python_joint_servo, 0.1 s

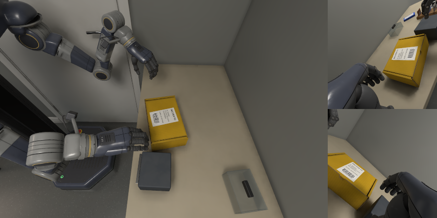R joints 20 31 -5 115 32 -87 -17, 538 -215 140, 41 14 -90, 85 29 44, 60, tips 15 9 124, 21 84 126, 4 84 125, -13 85 121, -28 87 109. L joints 5 53 -10 99 27 -106 -8, 551 114 164, 11 -6 -99, -86 49 -13, 60, tips 15 -9 124, 21 -84 125, 4 -85 125, -13 -85 122, -28 -87 109. Torso joints 465. Base. Camera 622 -420 615, 3 60 -80, 100 0 3
right.servo_j([0.353, 0.546, -0.084, 2.006, 0.557, -1.521, -0.290])
right.gripper.move(0.060)
right.move_thumb(0.015, 0.009, 0.124)
right.move_index(0.021, 0.084, 0.126)
right.move_middle(0.004, 0.084, 0.125)
right.move_ring(-0.013, 0.085, 0.121)
right.move_little(-0.028, 0.087, 0.109)
left.servo_j([0.094, 0.918, -0.174, 1.720, 0.465, -1.849, -0.143])
left.gripper.move(0.060)
left.move_thumb(0.015, -0.009, 0.124)
left.move_index(0.021, -0.084, 0.125)
left.move_middle(0.004, -0.085, 0.125)
left.move_ring(-0.013, -0.085, 0.122)
left.move_little(-0.028, -0.087, 0.109)
torso.move(0.465)
base.move(0.000, 0.000, 0.000)

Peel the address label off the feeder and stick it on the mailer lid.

finish()
